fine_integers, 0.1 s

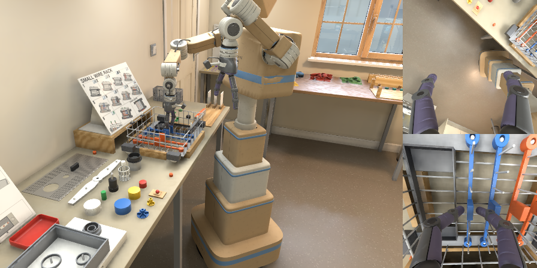R 419 -90 75, 2 4 -100, 64 77 4, 22, tips 0 -19 146, 0 19 147. L 370 423 396, 0 0 -100, 0 -100 0, 126, tips 0 75 146, 0 -74 147. Base. Camera 837 1294 725, -36 -83 -43, -92 38 3
41866,-9030,7491,10688,29482,651,2159,0,-1882,14616,0,1937,14692,36976,42323,39610,31401,0,-38,12610,0,7452,14604,0,-7406,14654,0,0,0

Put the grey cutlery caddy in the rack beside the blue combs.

41974,-9052,9128,10689,29479,655,2111,0,-1863,14629,0,1904,14711,36976,42307,39619,31399,-1,-38,12610,0,7452,14604,0,-7406,14654,-7,-9,0
